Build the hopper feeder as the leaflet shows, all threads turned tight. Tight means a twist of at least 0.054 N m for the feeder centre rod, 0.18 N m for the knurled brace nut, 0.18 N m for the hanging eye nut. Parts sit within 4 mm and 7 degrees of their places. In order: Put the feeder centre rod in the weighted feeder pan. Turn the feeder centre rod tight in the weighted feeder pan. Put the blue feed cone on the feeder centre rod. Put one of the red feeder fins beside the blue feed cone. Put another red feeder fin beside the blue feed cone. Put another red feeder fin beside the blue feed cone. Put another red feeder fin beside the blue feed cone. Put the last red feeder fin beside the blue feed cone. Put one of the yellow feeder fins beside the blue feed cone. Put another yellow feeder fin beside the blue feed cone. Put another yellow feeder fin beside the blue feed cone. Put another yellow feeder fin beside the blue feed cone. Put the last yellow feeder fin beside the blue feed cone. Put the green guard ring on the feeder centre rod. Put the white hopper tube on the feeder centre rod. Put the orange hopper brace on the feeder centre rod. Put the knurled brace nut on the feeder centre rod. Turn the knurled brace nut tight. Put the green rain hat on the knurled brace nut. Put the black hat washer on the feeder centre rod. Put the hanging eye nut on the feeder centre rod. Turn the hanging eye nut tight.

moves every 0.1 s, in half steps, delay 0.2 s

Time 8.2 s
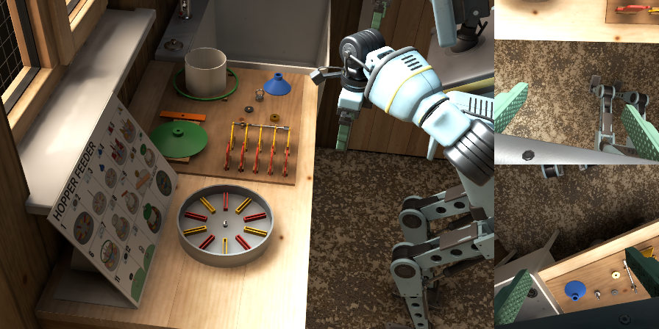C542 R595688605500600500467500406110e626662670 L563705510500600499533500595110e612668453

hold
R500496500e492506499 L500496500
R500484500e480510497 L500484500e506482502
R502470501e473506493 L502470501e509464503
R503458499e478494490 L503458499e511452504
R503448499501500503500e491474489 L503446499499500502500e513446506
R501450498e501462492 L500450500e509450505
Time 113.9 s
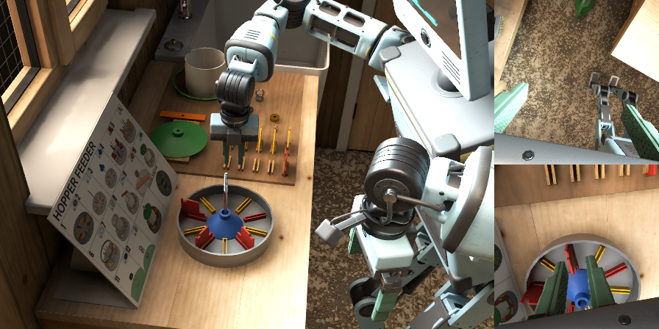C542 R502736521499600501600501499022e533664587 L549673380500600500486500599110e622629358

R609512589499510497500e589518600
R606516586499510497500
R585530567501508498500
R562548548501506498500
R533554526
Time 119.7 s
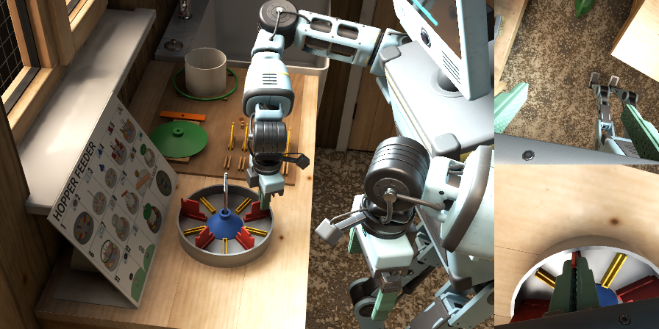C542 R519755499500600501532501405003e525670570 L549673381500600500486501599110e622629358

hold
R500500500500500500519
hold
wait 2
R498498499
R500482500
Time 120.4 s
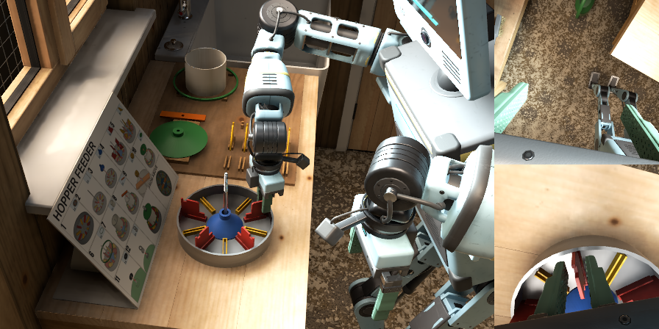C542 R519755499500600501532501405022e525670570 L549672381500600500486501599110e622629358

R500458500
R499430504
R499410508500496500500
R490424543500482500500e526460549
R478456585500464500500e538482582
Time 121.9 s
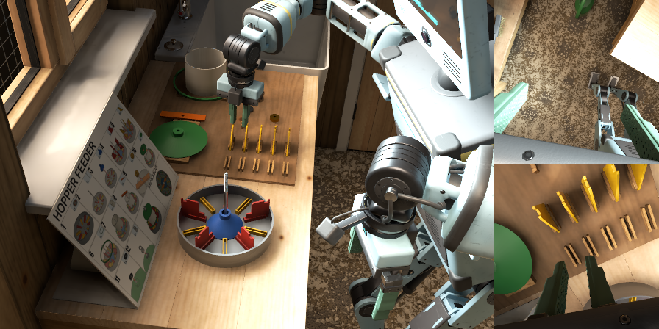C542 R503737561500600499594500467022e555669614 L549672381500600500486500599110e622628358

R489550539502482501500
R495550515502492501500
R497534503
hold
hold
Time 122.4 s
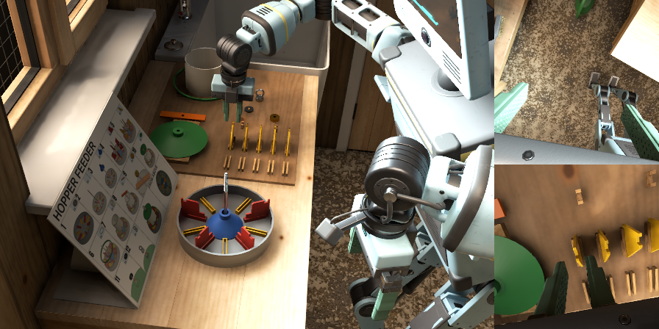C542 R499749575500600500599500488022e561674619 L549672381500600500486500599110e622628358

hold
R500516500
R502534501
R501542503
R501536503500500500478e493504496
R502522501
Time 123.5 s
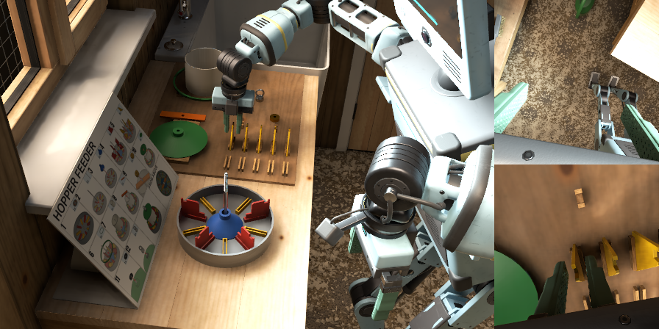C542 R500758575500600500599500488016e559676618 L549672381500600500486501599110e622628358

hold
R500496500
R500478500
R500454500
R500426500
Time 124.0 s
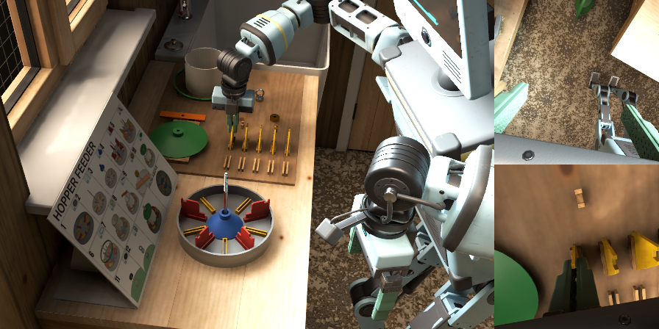C542 R500757575500600500599500488003e559676618 L549672381500600500486501599110e622628358

R498408493500498500500
R491416465500478500500e487472489
R481440430500456500500e456464466
R471468397500436500500
R465488378500424500500
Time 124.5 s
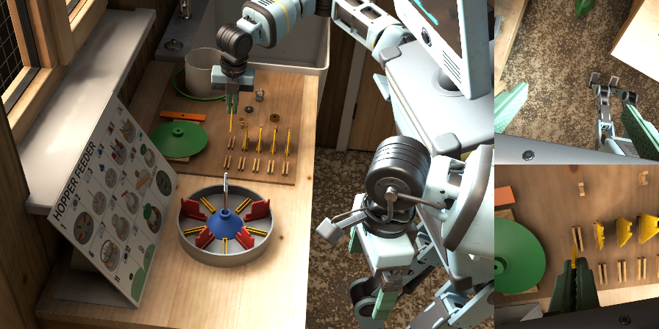C542 R498737570500600500600500499003e560672618 L550673381500600499486501599110e622628358

R465502372500418500500
R464502370500416500500e421488408
R464500370499416502500e428490402
R464500370499418502500e435500398
R465502372499418502500e441508392
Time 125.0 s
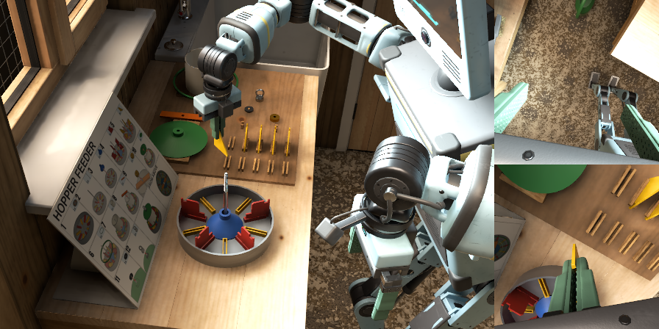C542 R489734537501600500575499566003e540666598 L549672381500600499486501599110e622628358

R463498372497418501500e452506387
R463498372497418501500e457514378
R465502372499418502500e466520375
R467508384499424502500e478522379
R471516404499436502500e490524393
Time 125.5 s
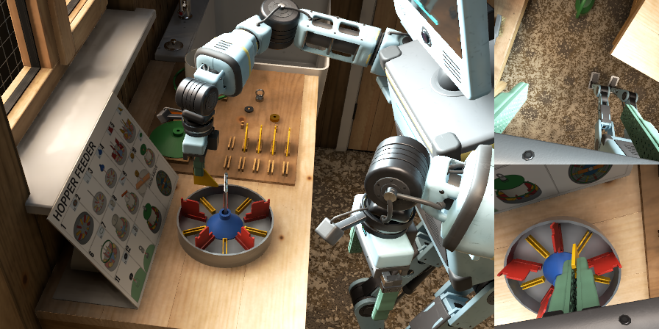C542 R479735502501600500508500600003e525668568 L549673381501600499486501599110e622628358

R482538441499460502500e496530431
R489558475499482502500e497534465
R495562496
R497552501
R499528502
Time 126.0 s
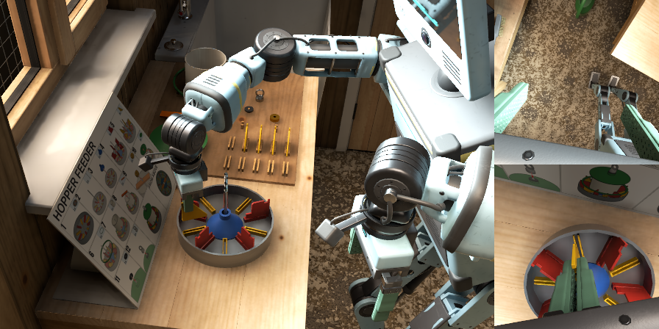C542 R475744484501600500468500595003e522675544 L549673381500600500486501599110e622629358

R499510502
hold
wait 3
R500502500
R496506499
R494508498
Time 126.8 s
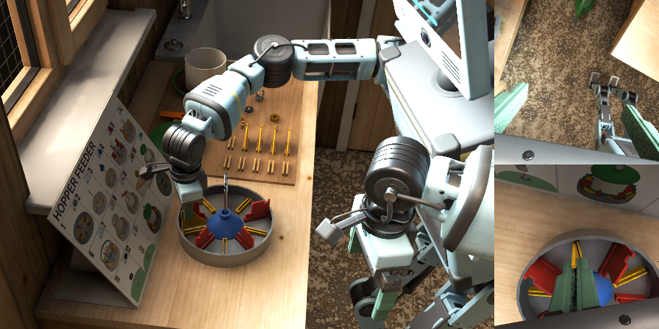C542 R474749484500600500468500595003e522679544 L549672381500600500486501599110e622629358

R494510498502500501500
R494510498
R497510497
R498510499
R500512500
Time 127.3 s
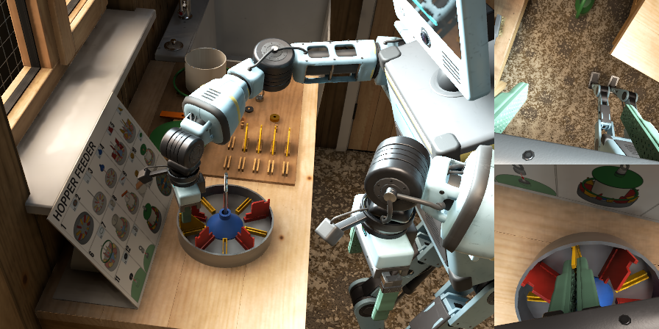C542 R473752484500600501468499595003e522681542 L549672381500600500486501599110e622629358

R500512500
R500512500
R500512500
R500512500
R500508500
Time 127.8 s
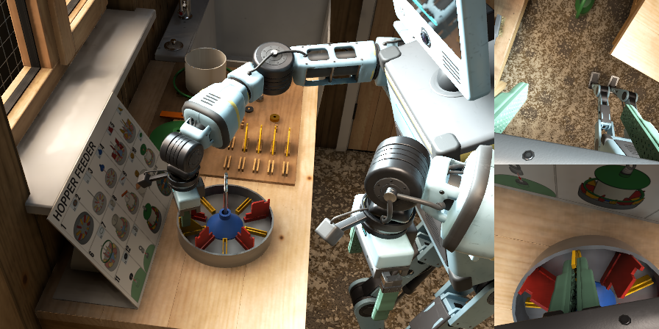C542 R473755484500600501468499595003e522683541 L549672381500600500486501599110e622629358

R500500500
hold
hold
hold
hold
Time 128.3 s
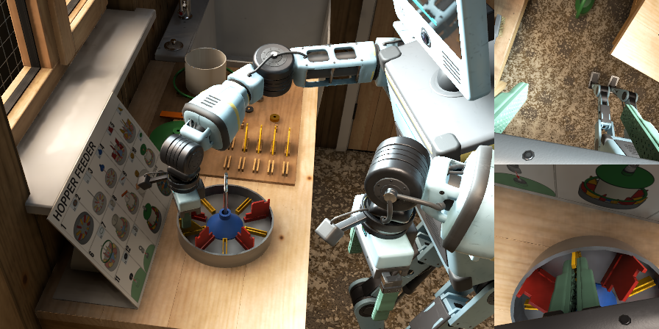C542 R473755484500600501468499595003e522683541 L549673381500600500486501599110e622629358

hold
R500500500500500500519
hold
hold
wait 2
R500486500
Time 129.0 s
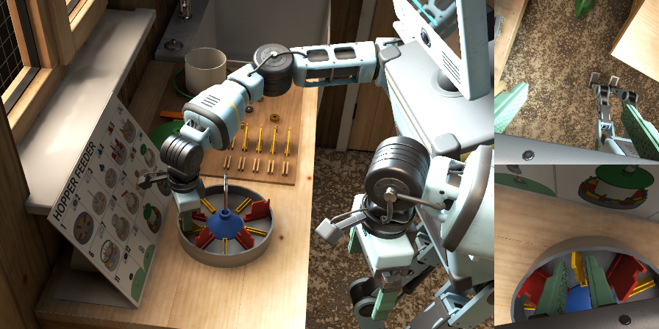C542 R473755484500600501468499595022e522683541 L549672381500600500486501599110e622629358

R500462500
R501432503500502500500
R504410508500504500500
R515416537500524500500e501444553
R532450580500552500500e506452601
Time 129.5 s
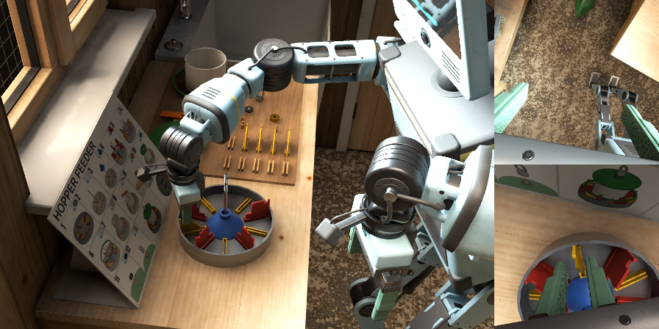C542 R473748484500600501468499595022e522679542 L549672381500600500486500599110e622629358

R546482615499572497500e515470632
R552496629499580497500e529478640
R553504632501584498500e541484636
R555508630501584498500e550492629
R555508630501584498500e562494624
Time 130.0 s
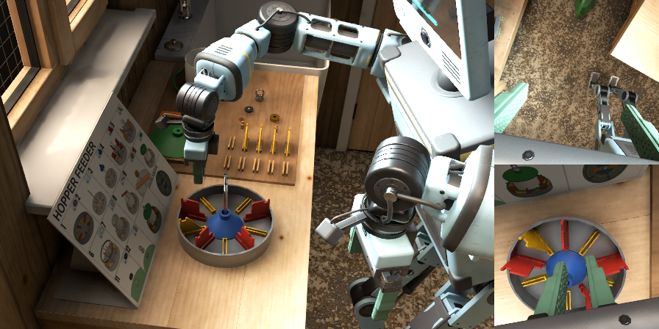C542 R482735506500600500516500599022e525668569 L549672381500600500486500599110e622629358

R553506630501584498500e572500619
R553508632501584498500e577506608
R555508632501586498500e588512603
R553506630501584498500e597516596
R552508629501582498500
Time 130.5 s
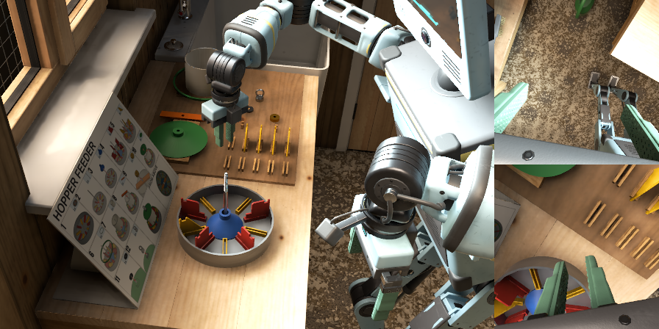C542 R496737541500600500581500559022e542668601 L549673381500600500486500599110e622629358

R545520610500570500500
R534538581500552500500
R519550549501532498500
R508552522501516498500
R503538505
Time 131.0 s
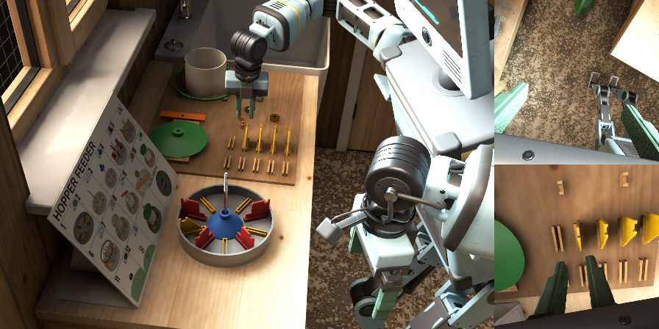C542 R508741571499600500600501495022e566674622 L550672381500600500486500599110e622628358

R500518500
hold
hold
R500502500
R500516500
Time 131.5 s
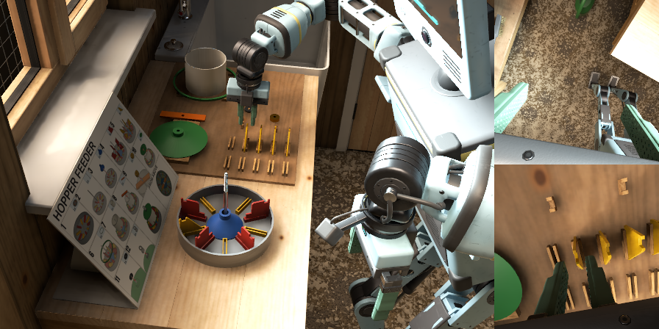C542 R509749574500600500599500488022e567677623 L549672381500600500486501599110e622628358

R500532500
R500540500
R500536500500500500478
R500522500
hold
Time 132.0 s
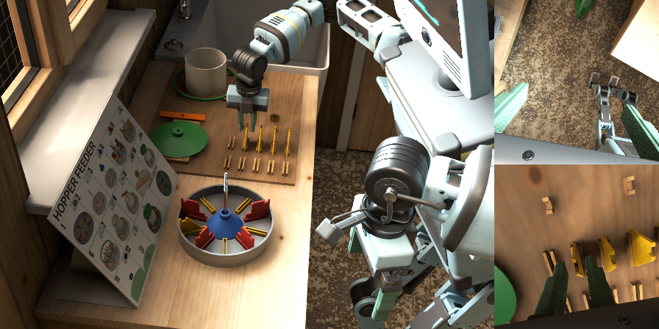C542 R509756574500600500599500488022e566678622 L549672381500600500486501599110e622628358

hold
R500498500
R500478500
R500452500e509484505
R500422500e515478507
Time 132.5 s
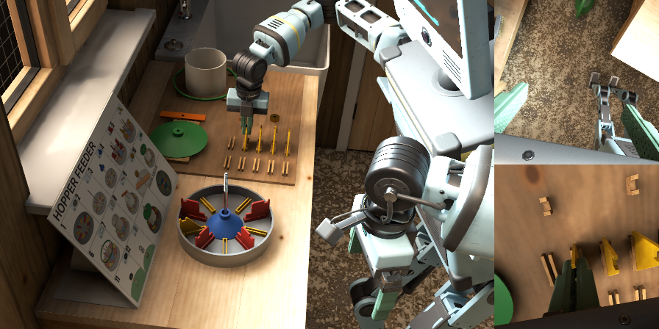C542 R510757574500600500599500488003e565679622 L549672381500600500486501599110e622628358

R501404492500506500500e513478506
R503414459500532500500
R509446423501558498500
R509470399501574498500
R509490393501580498500e433474454
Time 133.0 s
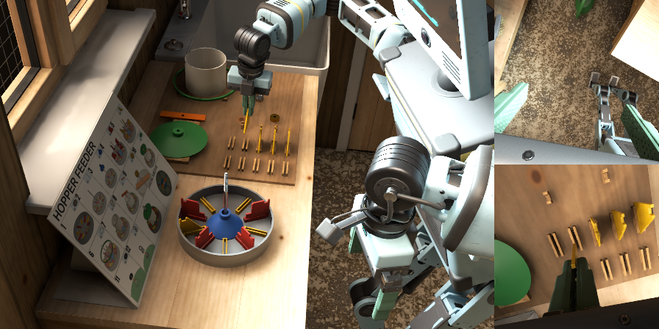C542 R510737568499600500596500472003e567674622 L550672381500600499486501599110e622629358

R510500394498580499500e432474445
R510502396498582499500e435474442
R510500396498582499500e434478433
R509500391498582499500e434478425
R509502391498584499500
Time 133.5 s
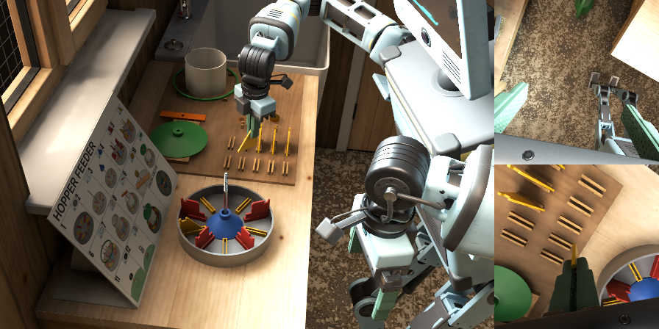C542 R513734540500600501552501415003e550666609 L549672381500600499486501599110e622628358

R508498389498588499500
R511502386501590498500
R509500380500592500500e449484394
R502500376500598500500e457482384
R490498374498604499500e466486381
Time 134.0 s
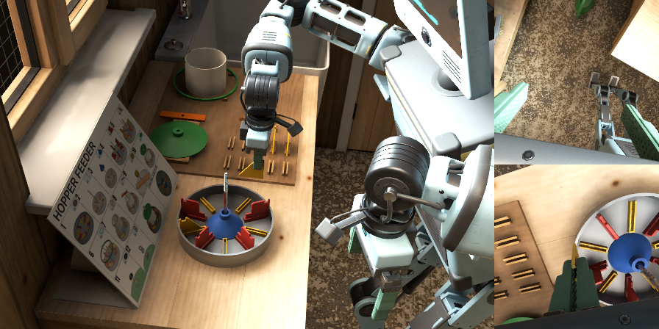C542 R515735510500600501475501403003e533662586 L549672381500600499486501599110e622628358

R460498381499606502500e475494380
R433500391499606502500e484502385
R421508408498598499500e489516395
R422516425498586499500
R446538454499556502500
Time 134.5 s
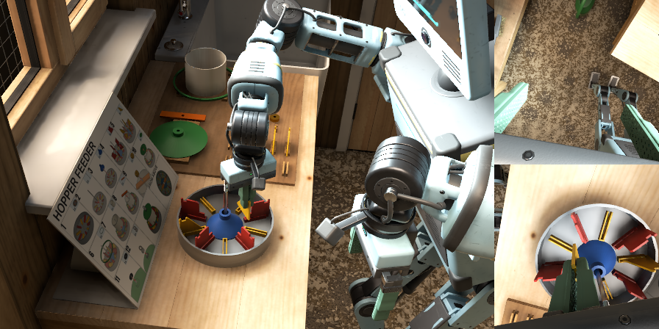C542 R506735478500600501407501464003e524660553 L549672381500600499486501599110e622628358

R473556480499526502500
R491562497
R495554503
R497532503
hold
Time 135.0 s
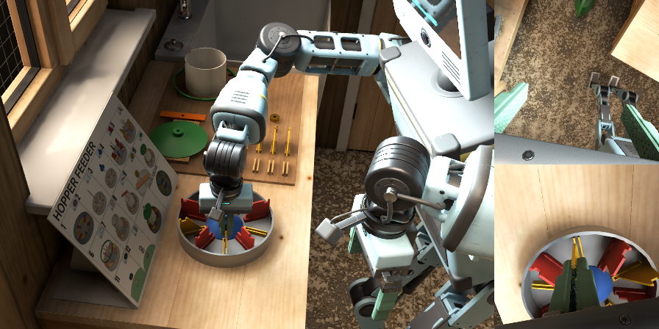C542 R497747469501600500400501498003e523669538 L549672381500600499486501599110e622629358

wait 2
R500500500
hold
R499504497502502501500
R500508494
R501510492
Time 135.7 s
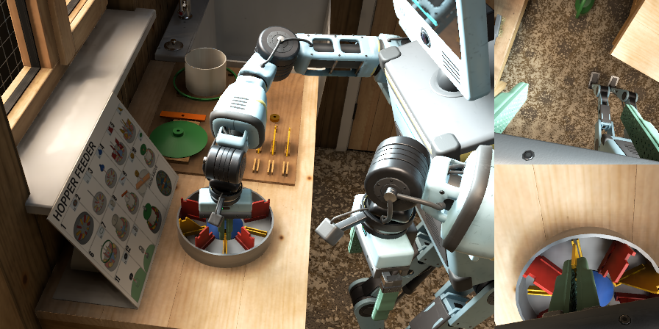C542 R496749469500600500400500498003e523671538 L549672381500600500486501599110e622629358

R500508494
R497508495
R499510497e501500490
R501512498
R501512498
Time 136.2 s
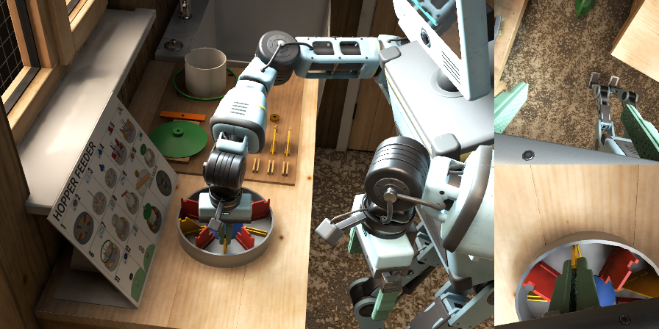C542 R496752467500600501400500499003e523673536 L549672381500600500486501599110e622629358

R502514501
R500512500
R498510499
R500510500
R500510500
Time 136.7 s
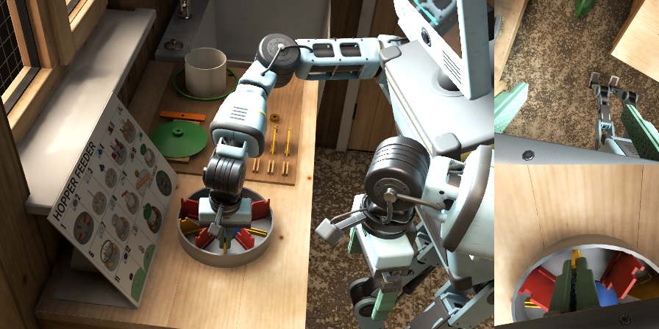C542 R496755467500600501400500499003e523674535 L549672381500600500486501599110e622628358

hold
R500500500
hold
hold
hold
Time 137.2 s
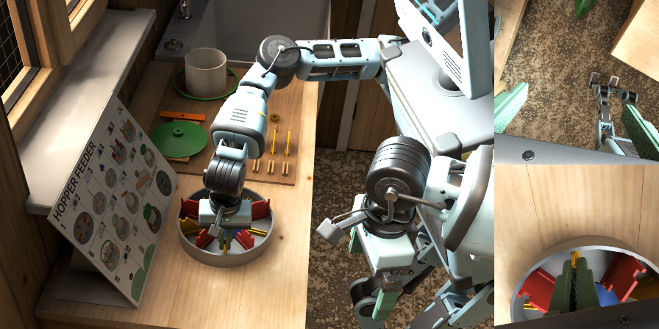C542 R496755467500600501400500499003e523674534 L550673381500600500486501599110e622628358

hold
hold
R500500500500500500519
hold
hold
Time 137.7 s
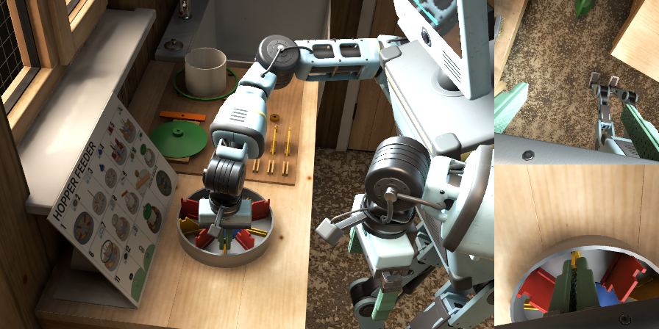C542 R496755467500600501400500499004e523674535 L549672381500600500486500599110e622628358

hold
R500488500
R500464500
R501434503500498500500
R504410506500494500500
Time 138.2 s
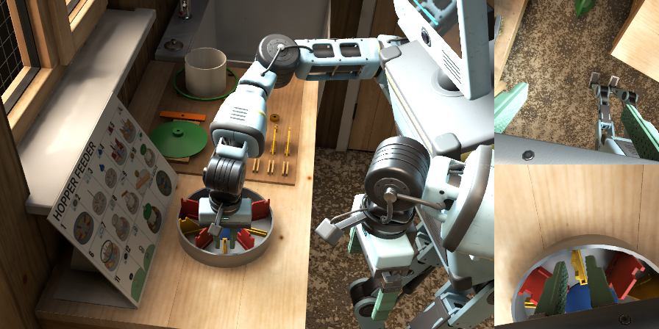C542 R496754467500600501400500499022e523674535 L549672381500600500486501599110e622628358

R524414523500474500500e504444537
R557446555500442500500e504452571
R578476583500414500500e504470601
R582494601500398500500e509486613
R569504616501392498500e516496621
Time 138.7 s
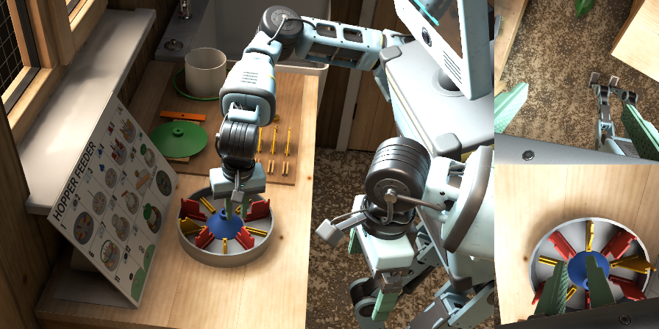C542 R504735475499600501405499469022e524662545 L549672380500600500486500599110e622628358

R544504627501392498500e527504627
R524508630501394498500e537512628
R509506630500400500500e548514626
R506506627502404501500e555518613
R504506620502410501500e560520603
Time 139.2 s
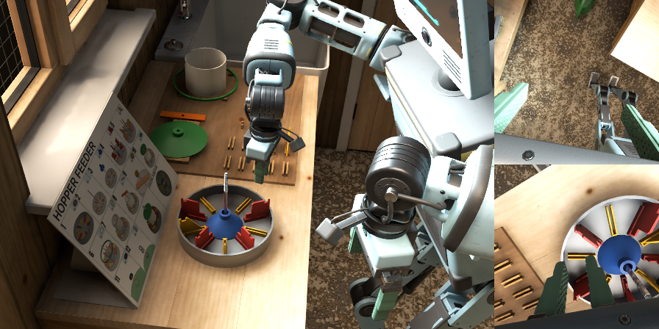C542 R517736507499600500473499404022e529660578 L549672381500600500486500599110e622628358

R503504615502412501500e569518597
R505506611503414499500
R503504609502416501500
R503506609500416500500
R502502606500418500500
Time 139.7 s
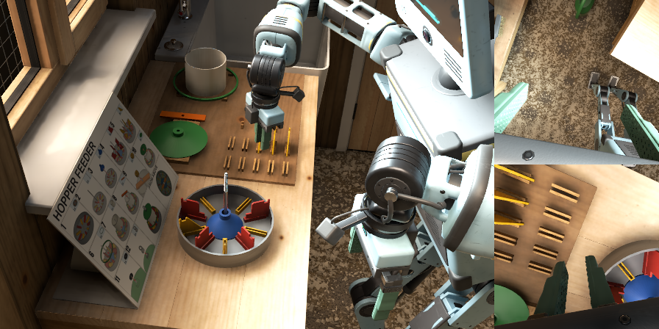C542 R518737539499600500552500415022e547666606 L549672381500600500486500599110e622628358

R503502604502420501500
R504512596502426501500
R502532581502436501500
R500546561502452501500
R499552534502474501500
